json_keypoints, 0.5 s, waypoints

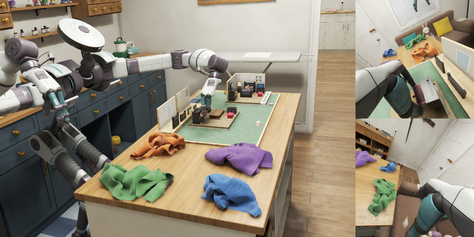R 524 -605 300, 1 1 -100, 93 -36 1, 119, tips 21 -14 152, 30 130 154, 6 130 155. L 784 133 92, -12 -2 -99, -17 98 0, 39, tips 21 -14 153, 22 -90 155, 9 -56 78. Base. Camera 1432 -1428 670, -43 83 -34, 90 44 -7
{"right": {"points": [523.0, -605.6, 419.8, 459.2, -580.0, 299.4, 588.9, -629.8, 300.3], "thumb": [21.3, -13.6, 151.9], "index": [29.9, 129.6, 153.6], "middle": [5.8, 130.3, 154.5]}, "left": {"points": [798.3, 135.4, 210.6, 778.7, 161.5, 91.5, 788.9, 103.7, 91.6], "thumb": [21.1, -14.1, 153.1], "index": [21.9, -90.2, 154.5], "middle": [8.8, -56.3, 78.4]}, "base": [0.0, 0.0, 0.000]}

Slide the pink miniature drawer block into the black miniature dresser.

{"right": {"points": [522.1, -605.7, 419.9, 458.4, -580.0, 299.4, 588.2, -629.9, 300.3], "thumb": [21.2, -13.5, 151.9]}, "left": {"points": [797.6, 132.8, 208.4, 776.3, 153.1, 90.1, 779.9, 109.9, 90.0], "thumb": [23.1, -37.9, 150.5], "index": [25.1, -68.9, 149.6], "middle": [8.8, -56.4, 78.4]}, "base": [0.0, -0.1, 0.000]}
